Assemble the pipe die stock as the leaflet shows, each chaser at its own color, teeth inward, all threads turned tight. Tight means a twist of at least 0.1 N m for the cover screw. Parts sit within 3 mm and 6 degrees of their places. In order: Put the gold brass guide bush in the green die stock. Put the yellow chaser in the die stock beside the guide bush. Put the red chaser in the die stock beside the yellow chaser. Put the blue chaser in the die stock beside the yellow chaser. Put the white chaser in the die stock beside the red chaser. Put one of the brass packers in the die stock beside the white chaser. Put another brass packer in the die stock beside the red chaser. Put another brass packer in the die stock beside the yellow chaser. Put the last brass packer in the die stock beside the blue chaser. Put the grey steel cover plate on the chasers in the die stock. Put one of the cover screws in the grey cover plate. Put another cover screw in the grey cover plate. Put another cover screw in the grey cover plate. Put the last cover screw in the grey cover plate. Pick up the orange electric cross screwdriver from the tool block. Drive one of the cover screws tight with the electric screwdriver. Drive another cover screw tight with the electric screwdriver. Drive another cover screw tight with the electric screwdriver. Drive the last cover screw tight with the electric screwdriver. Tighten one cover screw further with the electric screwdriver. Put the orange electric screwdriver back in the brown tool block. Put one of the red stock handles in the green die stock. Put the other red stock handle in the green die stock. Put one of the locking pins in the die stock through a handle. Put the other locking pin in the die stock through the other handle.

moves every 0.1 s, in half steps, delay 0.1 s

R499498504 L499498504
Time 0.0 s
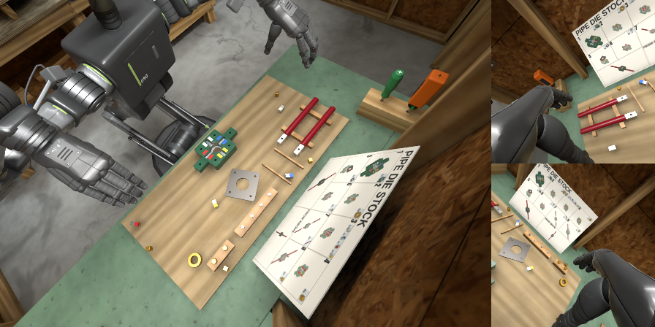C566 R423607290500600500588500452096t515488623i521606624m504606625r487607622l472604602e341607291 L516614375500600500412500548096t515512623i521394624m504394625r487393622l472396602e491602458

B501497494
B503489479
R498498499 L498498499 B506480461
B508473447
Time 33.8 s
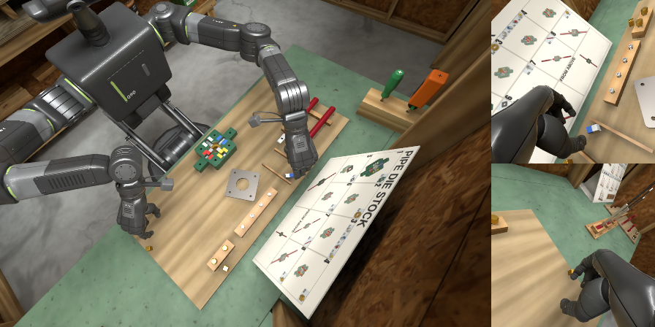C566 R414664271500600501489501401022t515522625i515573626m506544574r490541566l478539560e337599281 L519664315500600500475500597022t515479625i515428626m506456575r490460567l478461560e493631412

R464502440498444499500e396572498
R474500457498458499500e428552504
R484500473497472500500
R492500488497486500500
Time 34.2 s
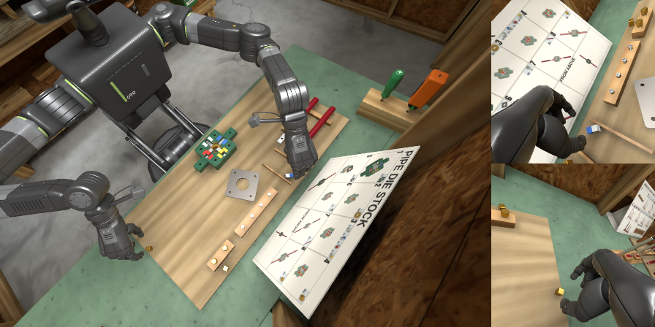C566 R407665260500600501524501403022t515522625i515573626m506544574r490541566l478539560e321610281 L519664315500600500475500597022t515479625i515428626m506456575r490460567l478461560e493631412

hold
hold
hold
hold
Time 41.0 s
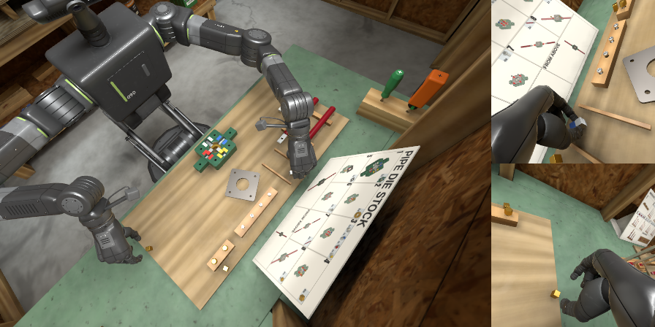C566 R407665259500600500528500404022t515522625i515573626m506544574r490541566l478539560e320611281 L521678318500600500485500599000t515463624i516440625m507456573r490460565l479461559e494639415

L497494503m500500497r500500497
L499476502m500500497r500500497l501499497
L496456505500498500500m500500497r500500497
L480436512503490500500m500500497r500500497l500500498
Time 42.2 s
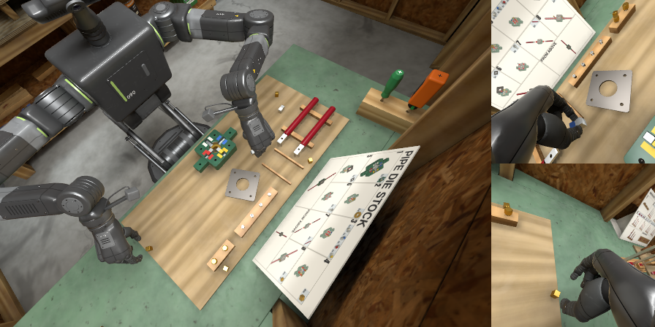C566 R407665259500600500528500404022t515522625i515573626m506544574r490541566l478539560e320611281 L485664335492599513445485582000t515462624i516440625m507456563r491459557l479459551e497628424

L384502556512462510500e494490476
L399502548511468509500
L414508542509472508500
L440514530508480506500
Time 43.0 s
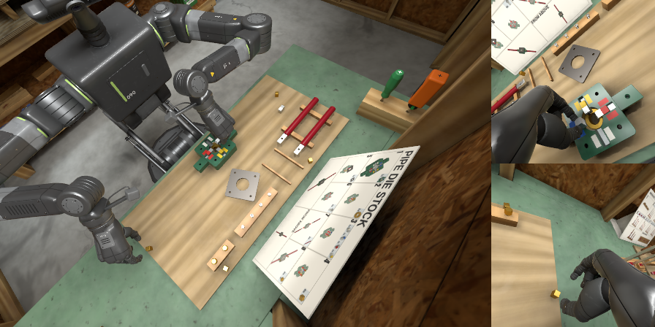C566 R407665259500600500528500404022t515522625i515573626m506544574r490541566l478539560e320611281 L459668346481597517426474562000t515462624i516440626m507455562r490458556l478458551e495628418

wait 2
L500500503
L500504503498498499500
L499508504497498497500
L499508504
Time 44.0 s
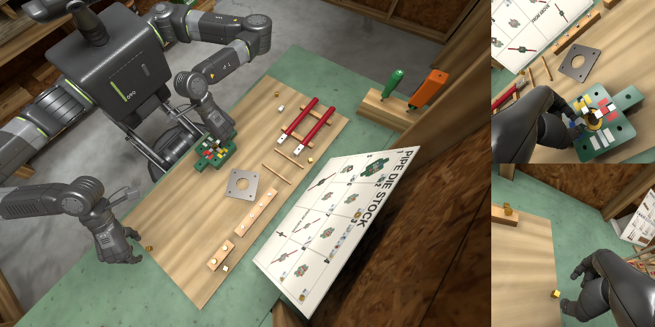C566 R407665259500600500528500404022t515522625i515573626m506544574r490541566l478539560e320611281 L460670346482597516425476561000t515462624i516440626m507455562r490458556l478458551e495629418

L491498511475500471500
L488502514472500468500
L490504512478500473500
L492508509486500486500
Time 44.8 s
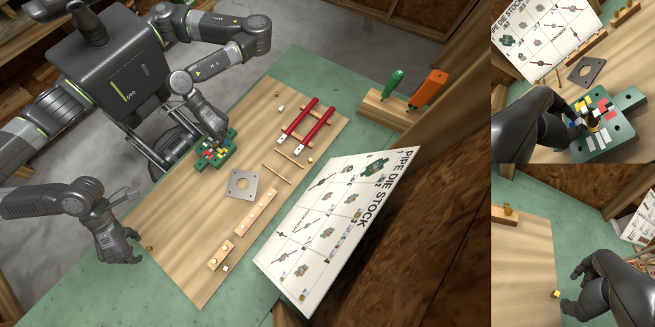C566 R407665259500600500528500404022t515522625i515573626m506544574r490541566l478539560e320611281 L459671347504600497423505563000t515462624i516440626m507455562r490458556l478458551e495630418

hold
L500498503t501495498i501506498
L500496503t499500500i500499500r500501500
L500494503t500501500
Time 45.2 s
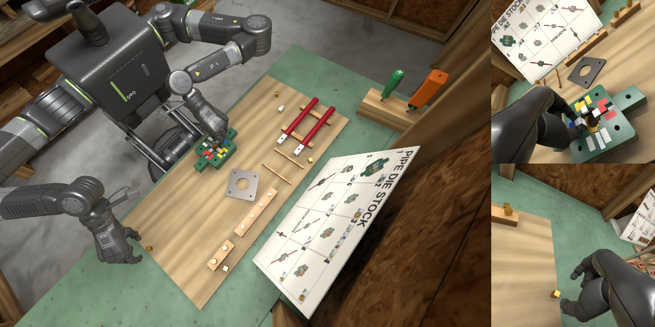C566 R407665259500600500528500404022t515522625i515573626m506544574r490541566l478539560e320611281 L459671347504600497423505563000t515462624i516440626m507455562r490457556l478458550e495630418

L500488503t500502500i500499500
L503476505t500502500i499498500e502480504
L514464512500498500500t500503500i499497500
L543464529t500510500i499492500m500500502r500501502l500500503
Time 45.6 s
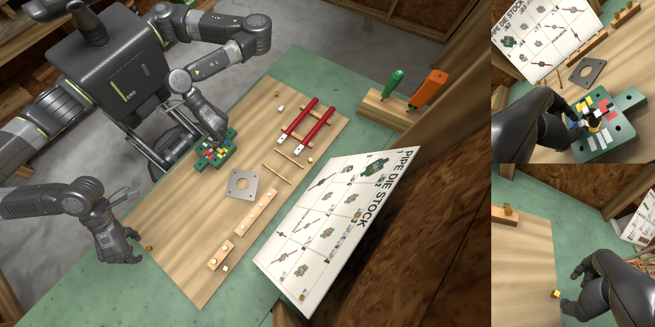C566 R407665259500600500528500404022t515522625i515573626m506544574r490541566l478539560e320611281 L459669347504600497423505563004t515465624i515437626m507455562r490458556l478458550e496627419

L576472549502496501500t500513500i500490500m500501507r500501506l500501503
L603484567502496504500i500493500m500501505r500501505l501502506
L615492574502496504500t500506500m499501508l500501503e513502642
L621498577502496504500r500500502l501502505e502506646
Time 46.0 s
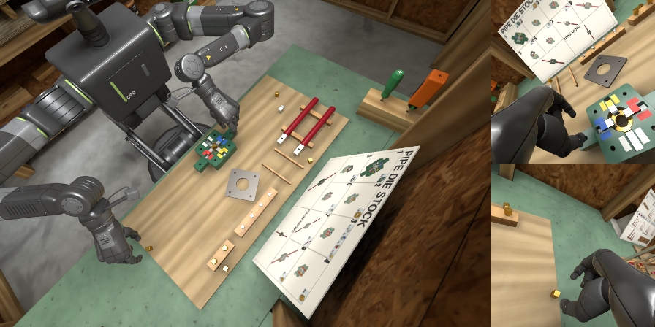C566 R407665259500600500528500404022t515522625i515573626m506544574r490541566l478539560e320611281 L474664356503600498421503562020t515477624i515428626m507456568r490459561l478460555e499627441

L621498577502496501500m499500505r500500502e490504636
L620498576502496501500m500500502r500500502e481506621
L618498574502496501500m500500502r500500502e476502608
L605498565502496501500r500500502l500500501
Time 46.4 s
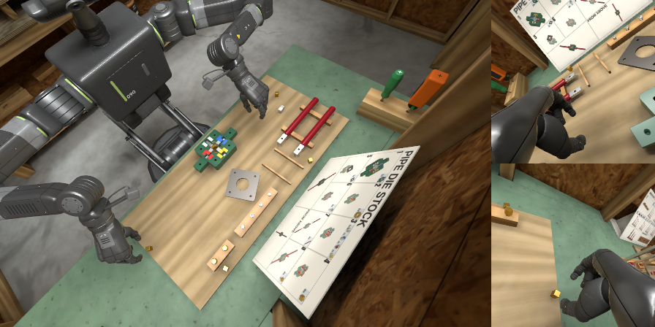C566 R407665259500600500528500404022t515522625i515573626m506544574r490541566l478539560e320611281 L497664371501600499420501560021t515478624i515427626m506457573r490459563l479461559e496628465

L588498557502496501500r500500502
L564502542
L545502530
L523502517
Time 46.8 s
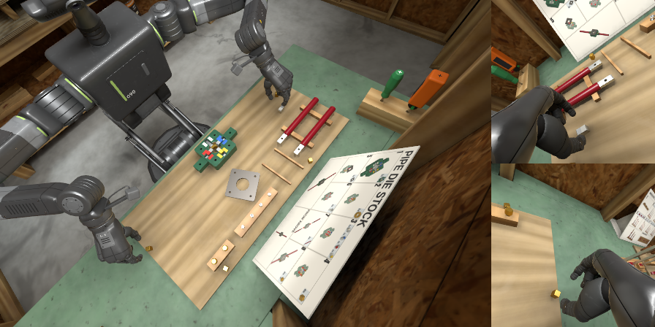C566 R407665259500600500528500404022t515522625i515573626m506544574r490541566l478539560e320611281 L513665381500600500419500558021t515478624i515427626m506457574r490459566l479461560e493628475

hold
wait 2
L499498502
L499500502t500497500i500504500
L499514502t500495500i500507500
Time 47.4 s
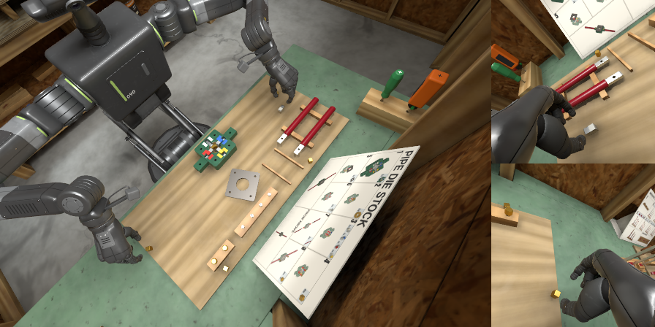C566 R407665259500600500528500404022t515522625i515573626m506544574r490541566l478539560e321611281 L515665382500600500419500558021t515478624i515427626m506457574r490459566l479461560e492628475

L500530500
L498546499t500496500i500507499
L498552499500502500500t500496500i500507500
L497548500t500496500
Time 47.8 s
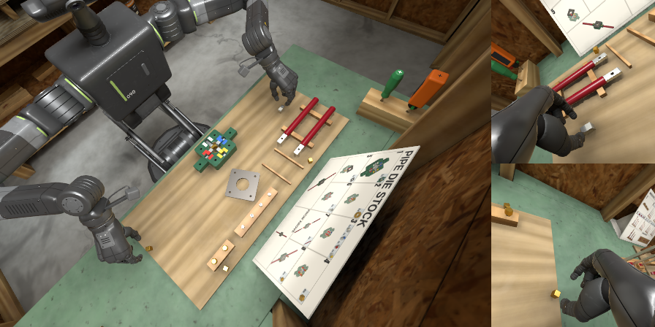C566 R407665259500600500528500404022t515522625i515573626m506544574r490541566l478539560e321611281 L515671382500600500418500558012t515473624i515435625m506457574r490459566l479461560e492631476

L499536502t500496500i500505500
L499518502t500496500i501507500
Lt500496500i501507500
Lt500496500i501507500
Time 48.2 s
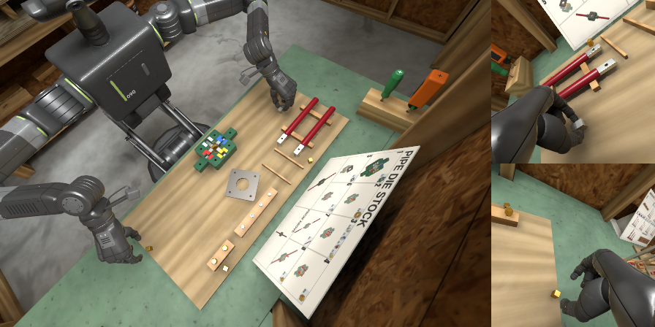C566 R407665259500600500528500404022t515522625i515573626m506544574r490541566l478539560e320611281 L515678382500600500419500559004t515468624i516442626m506457575r490459566l479461560e492633476

Lt500499500i501504499
Lt500495498i501508497m500500499l500500499
Lt501490497i502512495m500500497r500500497l501500497
Lt502487496i502513495
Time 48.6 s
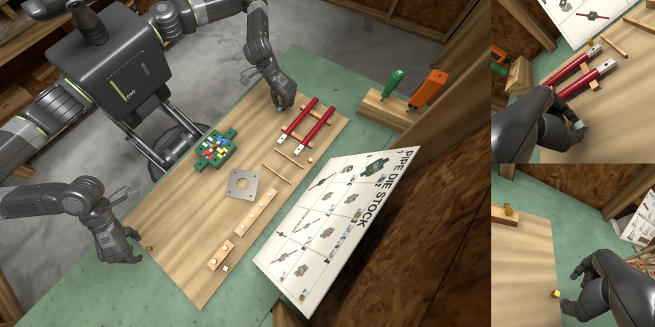C566 R407665259500600500528500404022t515522625i515573626m506544574r490541566l478539560e320611281 L515678382500600500419500559003t515468624i516445626m506457574r490459566l478461559e492633476

L499484502i502512496m500500497r500500497l501499497
L499462502t502487496m500500497r500500497l501499497
L487438494502512501500m500500497
L461428478503534505500m500500497r500500497l500500498e507472485
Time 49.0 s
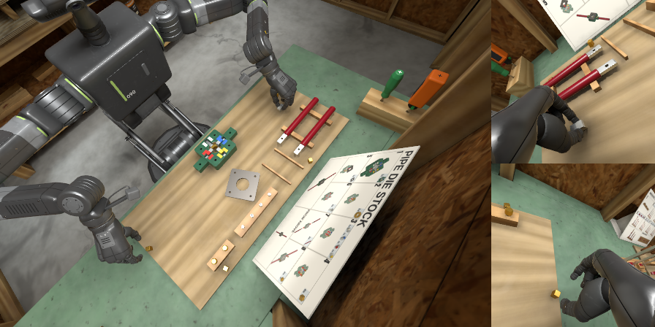C566 R407665259500600500528500404022t515522625i515573626m506544574r490541566l478539560e320611281 L515674382500600500419500559001t515467624i516445626m506457570r490459561l479460555e492631476

L429438457508558509500i502513495m500500497r500500497l500500498
L400462441512576510500
L381484430516584509500t501489497m500500497r500499497l500499498
L374494426515588507500
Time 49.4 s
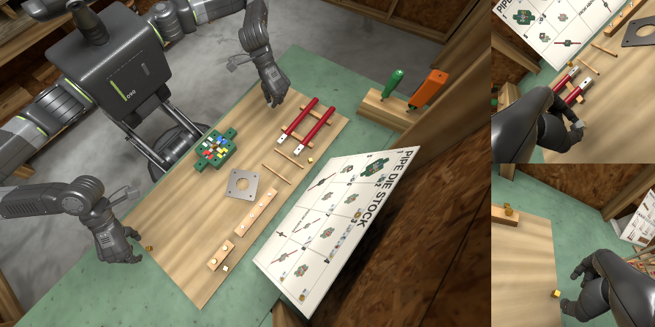C566 R407665259500600500528500404022t515522625i515573626m506544574r490541566l478539560e321611281 L500664374496600507448492585001t515467624i516445626m506456567r490460558l479460553e496628466

L369498425516588506500m500500497e522492390
L369498425516588503500e517488381
L368498427518586500500m500499498r499499499l500499499
L369500428517586499500
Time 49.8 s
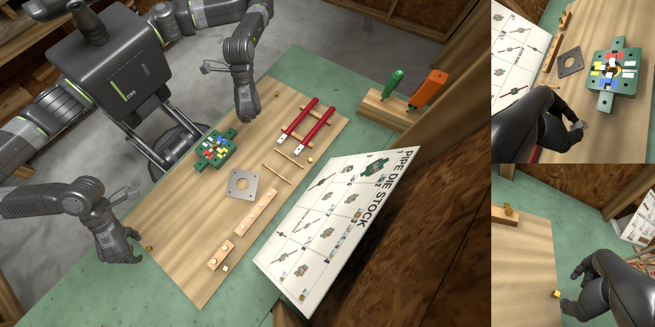C566 R407665259500600500528500404022t515522625i515573626m506544574r490541566l478539560e320611281 L476664359502598520504480598002t515467624i516445626m506456564r490459557l479459552e499626444

L377500435514580496500
L393504443511570496500
L419510460510554495500
L445520475505538497500
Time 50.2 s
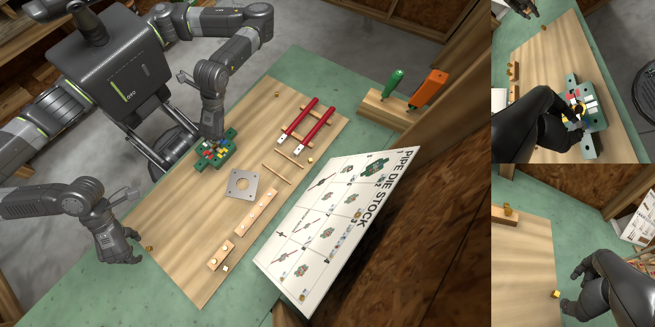C566 R407665259500600500528500404022t515522625i515573626m506544574r490541566l478539560e320611281 L454665347516595525550470581002t515467624i516445626m506455563r490458556l478458551e495625419

L471520488503522497500
L490512497500510500500
hold
hold
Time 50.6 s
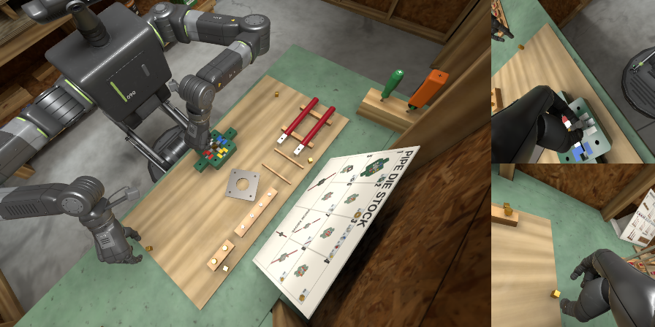C566 R407665259500600500528500404022t515522625i515573626m506544574r490541566l478539560e321611281 L449668344521595525561467572002t515467624i516445626m506455563r490458556l478458551e494627414

hold
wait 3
L502498504
hold
hold
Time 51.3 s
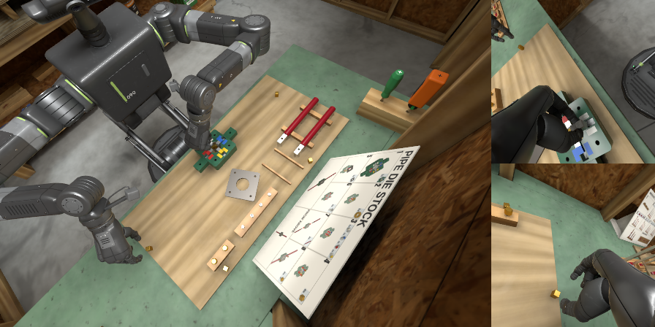C566 R407665259500600500528500404022t515522625i515573626m506544574r490541566l478539560e320611281 L449668344521595525561468573002t515467624i516445626m506455563r490458556l478458551e494627414

hold
hold
L500502503497498500500t502488497i502512496r500499500e500496503
L500508503496498502500
L500508503496498502500
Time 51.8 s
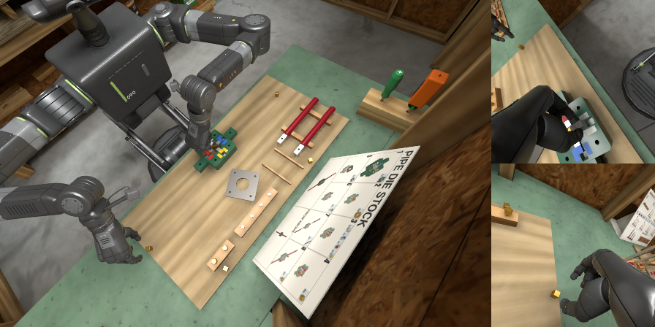C566 R407665259500600500528500404022t515522625i515573626m506544574r490541566l478539560e320611281 L450669344520595524560469574002t515467624i516445626m506455563r490457556l478458551e494627415

L499506504
L497502500
L494500498497500500500
L497496500487500510500
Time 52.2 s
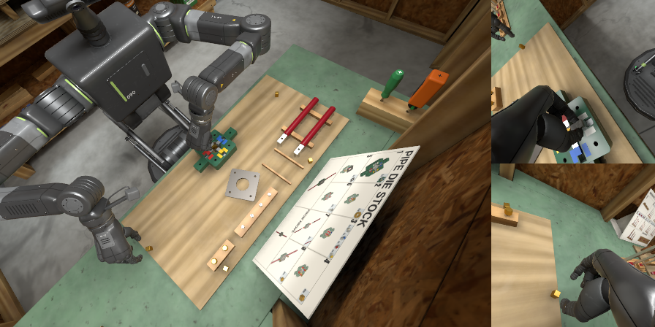C566 R407665259500600500528500404022t515522625i515573626m506544574r490541566l478539560e320611281 L449670344520595523560470574002t515467624i516445626m506455563r490457556l478458551e494628416

L503496508476500519500
L510498513469500527500
L511502515469500527500
L507506511477500520500
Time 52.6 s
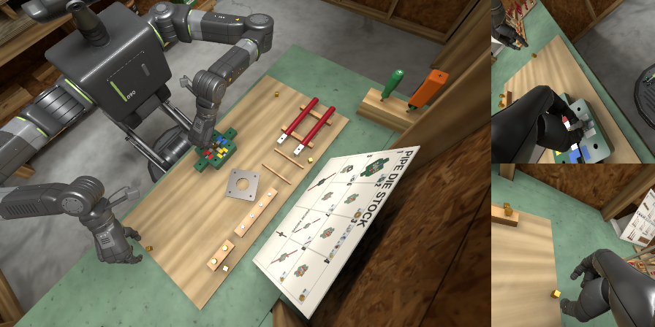C566 R407665259500600500528500404022t515522625i515573626m506544574r490541566l478539560e320611281 L450670345506600506563492577002t515467624i516445626m506455563r490457556l478458551e497635427

L505508507
hold
hold
L500500503
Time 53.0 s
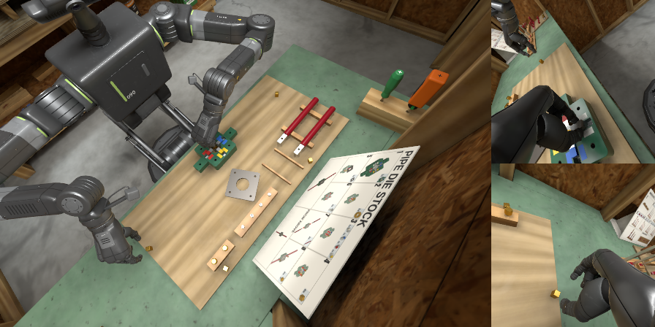C566 R407665259500600500528500404022t515522625i515573626m506544574r490541566l478539560e320611281 L450671345501600501563498578002t515467624i516445626m506455563r490457556l478458551e498638431

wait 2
L500498503t501494498i501506498
L500496503t500501500i500501500
L500494503i500499500
L500490503t500501500i500498500
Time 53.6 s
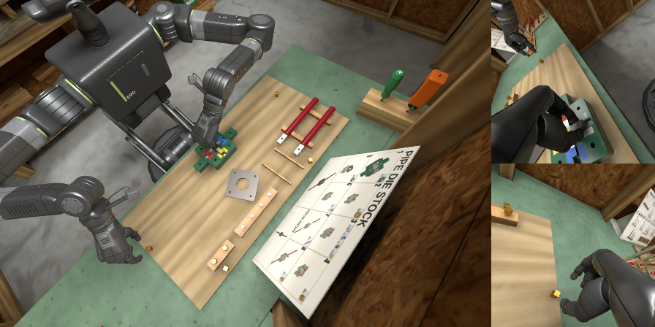C566 R407665259500600500528500404022t515522625i515573626m506544574r490541566l478539560e320611281 L450671345501600501563498578004t515469625i516444627m506455563r490457556l478458551e498638431

L505476507499498502500t500502500
L512464513499496502500t500503500i499497500
L539464538500490500500t500508500i499489499m500501504r500501502l500501503
L567472563500486500500t500512500i499485499r500502506e508484586
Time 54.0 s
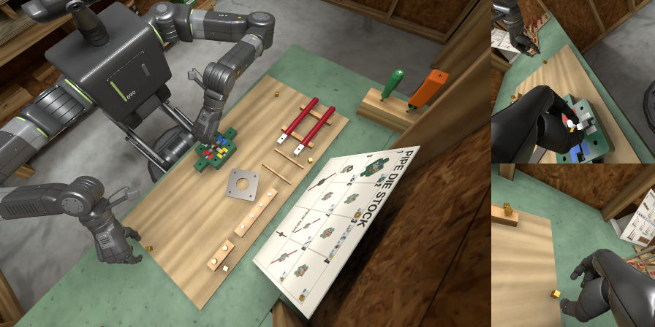C566 R407665259500600500528500404022t515522625i515573626m506544574r490541566l478539560e320611281 L453666347501600501561499579009t515472625i515440626m506456564r490457556l478459551e498636434

L595484586500480500500t500509500m500502505r500501505l501502506e504488619
L605492595499478502500t500503500m500500506r500501503l500501504e493494631
L607498599500476500500m500500506r500500502l500500503e483498628
L606498598500478500500m500499505r500500502l500500502e476496621
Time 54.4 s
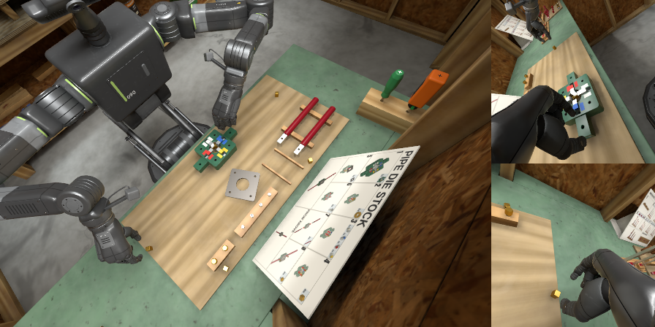C566 R407665259500600500528500404022t515522625i515573626m506544574r490541566l478539560e320611281 L472664365500600500549500587023t515480625i515427625m506457571r490459562l478460557e497634458

L607498596500478500500r500500502e469494610
L607498596500478500500r500500502e465492599
L605498595500476500500m500500501r500500502l501500501e463490587
L603500595502478501500e465490572
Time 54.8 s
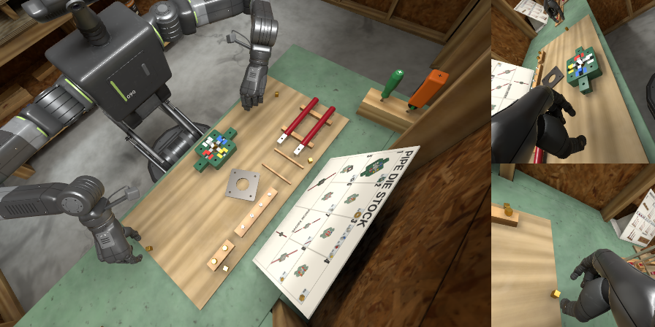C566 R407665259500600500528500404022t515522625i515573626m506544574r490541566l478539560e320611281 L493664383500600500535500594023t515479625i515427625m506456574r490459564l478460558e491633479

L593498585500480500500
L580500573501484498500r500501501l500501501
L560502553501486498500
L543504539501490498500
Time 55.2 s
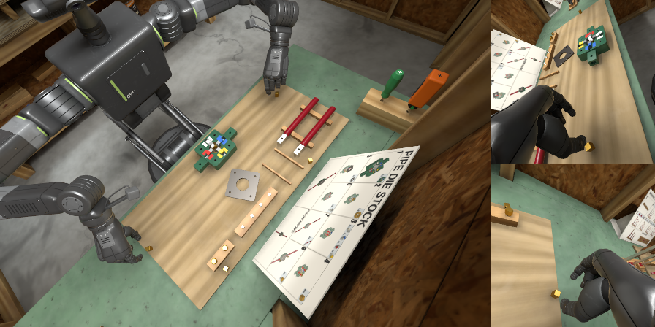C566 R407665259500600500528500404022t515522625i515573626m506544574r490541566l478539560e321611281 L509664398500600500524500597022t515479625i515427625m506457574r490460566l479461560e485631488

L522502521
L506498508500498500500
hold
hold
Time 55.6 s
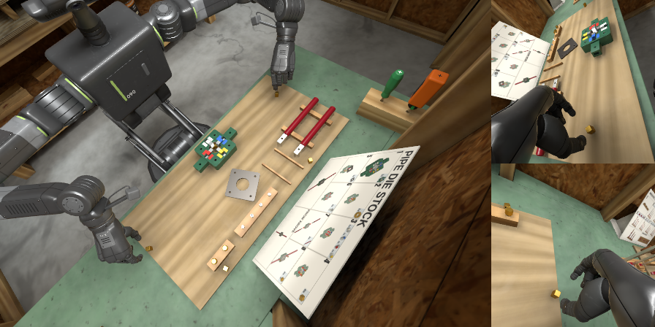C566 R407665259500600500528500404022t515522625i515573626m506544574r490541566l478539560e321611281 L512665400500600500521500598022t515479625i515427625m506457574r490460566l478461560e484631490

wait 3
L497498500
hold
hold
L497498500
hold
hold
L500514500500496500500t500494500i500505500
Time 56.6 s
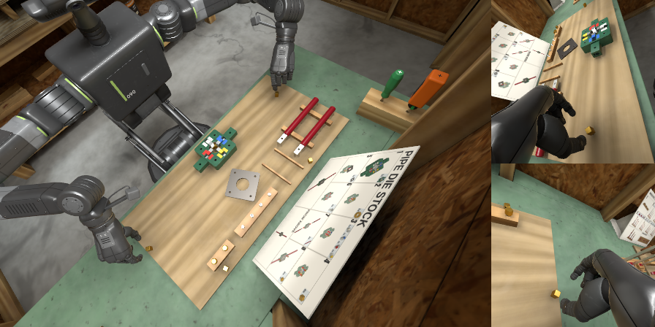C566 R407665259500600500528500404022t515522625i515573626m506544574r490541566l478539560e321611281 L511665400500600500521500598022t515479625i515427625m506457574r490460566l478461560e484631490

L500530500500494500500
L500548500500490500500t500494500i500505500
L500552500500490500500t500495500i500505500
L499548502500492500500t500495500i500505500
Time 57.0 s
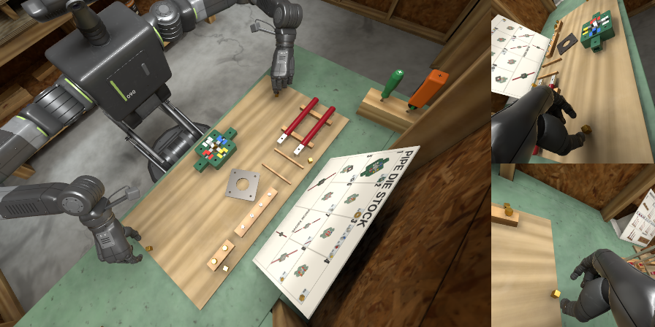C566 R407665259500600500528500404022t515522625i515573626m506544574r490541566l478539560e321611281 L512673400500600500516500599013t515472625i515433625m506457574r490460566l478461560e483633491

L499534502t500495500i500505500
L499518502t500495500i500505500
Lt500495500i501505500
Lt500495500i501505500
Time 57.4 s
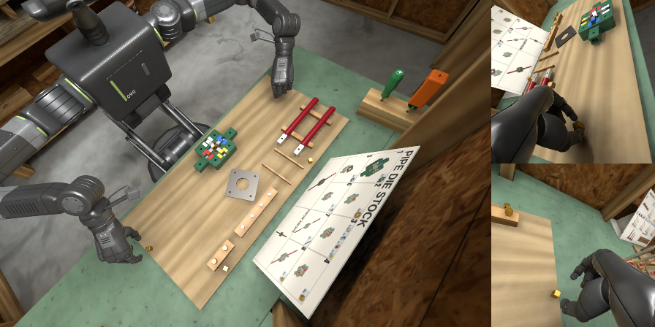C566 R407665259500600500528500404022t515522625i515573626m506544574r490541566l478539560e321611281 L512678400500600500515500599004t515466625i515439626m506457574r490460566l478461560e483633491

Lt500495500i501505500
Lt500498499i500501499
Lt500494498i500505498m500500499r500500499l501499499
Lt501490496i501509496m500500497r500500497l501500497
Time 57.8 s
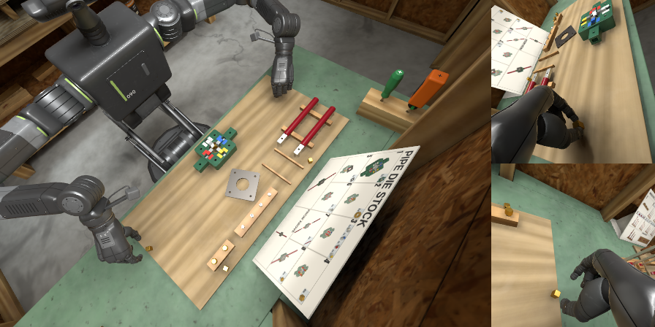C566 R407665259500600500528500404022t515522625i515573626m506544574r490541566l478539560e321611281 L512678400500600500515500599001t515465625i516441625m506456574r490460566l479461560e483633492

Lt501488496i502512496
Lm500500497r500500497l501500497
L497486500m500500497r500500497l501500497
L497466500m500500497
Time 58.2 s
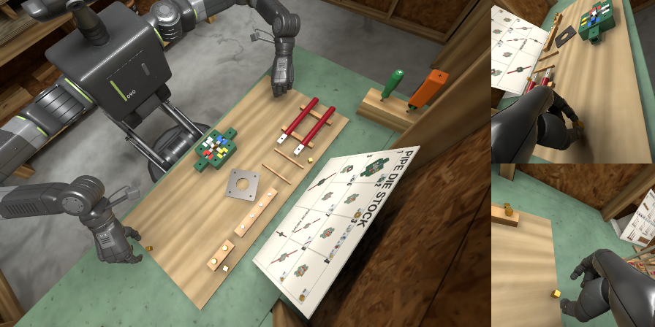C566 R407665259500600500528500404022t515522625i515573626m506544574r490541566l478539560e321611281 L512677400500600500514500599000t515464624i516442625m506456570r490460562l479461556e483633491

L488444492501502498500m500500497r500500497l500500498
L471430478504508498500m500500497r500499497l500500498
L443436456508516499500e529492457
L415458436511522499500m500500497r500499498l500499498e538496440
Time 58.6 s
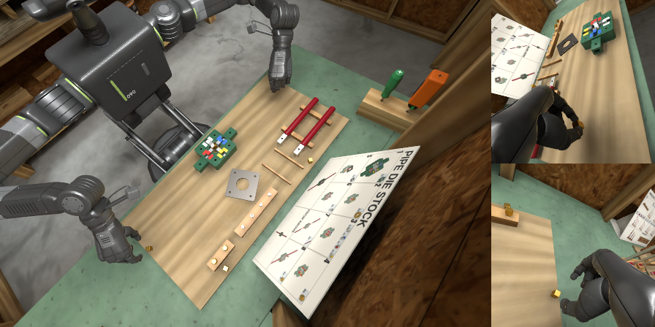C566 R407665259500600500528500404022t515522625i515573626m506544574r490541566l478539560e321611281 L507666396500600502519497598000t515464624i516442625m507456567r490460558l479461553e486632488

L396480419514524496500e544500424
L387494414512524495500m500500497r500499498e544504409
L385496413512524495500e543502394
L385498416511526496500m500499498r499499499l500499499e539500383
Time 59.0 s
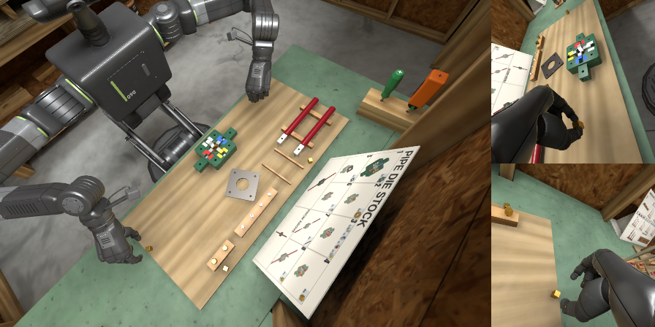C566 R407665259500600500528500404022t515522625i515573626m506544574r490541566l478539560e321611281 L487664380504599511534488593000t515464624i516442625m507456564r490459557l479460552e494632471

L390498417511526496500e532496373
L390498417511526496500e523492365
L390496417511524493500r500498499l500499500
L388498418511524493500
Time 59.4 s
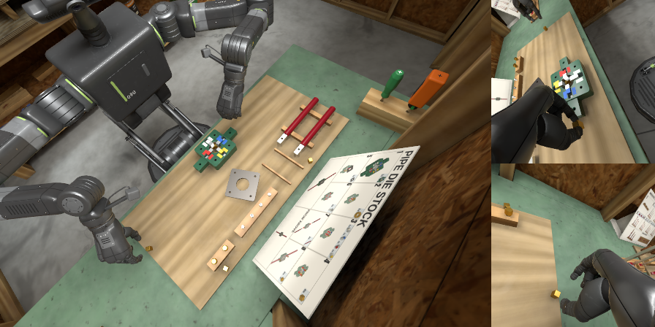C566 R407665259500600500528500404022t515522625i515573626m506544574r490541566l478539560e320611281 L466664364510598518549480585000t515464624i516442625m507455563r490458556l478459551e499631445

L399500427508522494500
L413502436507520495500
L431508452504514495500
L455514470503510497500
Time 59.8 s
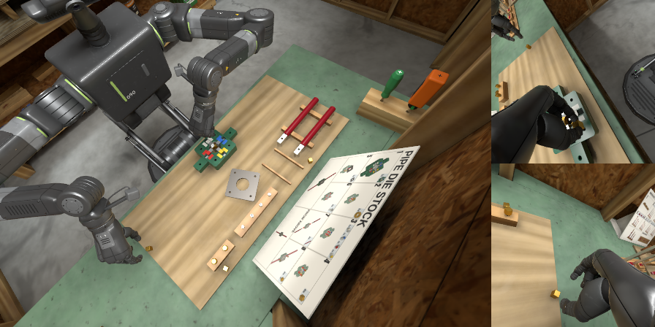C566 R407665259500600500528500404022t515522625i515573626m506544574r490541566l478539560e320611281 L449665351516596522559473576000t515464624i516442625m507455563r490457556l478458551e496629421

L475514484501506498500
L491508495
hold
hold
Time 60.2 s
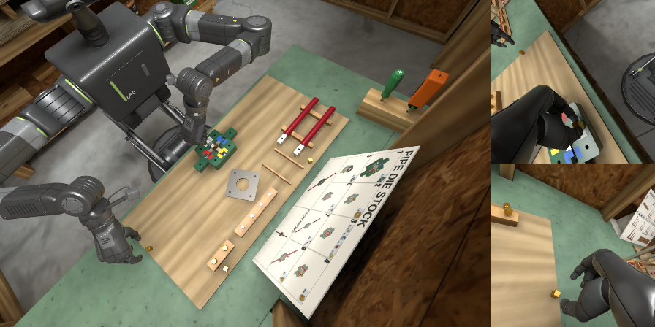C566 R407665259500600500528500404022t515522625i515573626m506544574r490541566l478539560e321611281 L446667348518596522561471574000t515464624i516442625m507455563r490457556l478458551e495630417

hold
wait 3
L502498504
hold
hold
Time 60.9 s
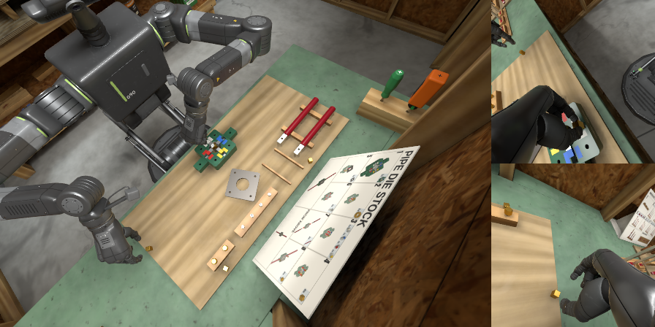C566 R407665259500600500528500404022t515522625i515573626m506544574r490541566l478539560e320611281 L446667348518596522561472574000t515464624i516442625m507455563r490457556l478458551e495630418

L499498504
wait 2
L500502503
L502508501497498500500
L504510501
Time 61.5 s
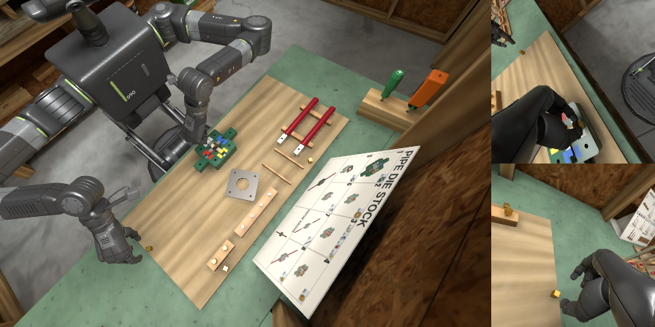C566 R407665259500600500528500404022t515522625i515573626m506544574r490541566l478539560e320611281 L446668348518596522560472575000t515464624i516442625m507455563r490457556l478458551e495630418

L504508501t502489496i501510497
L503504500499500502500e502498504
L502504501
L498502499
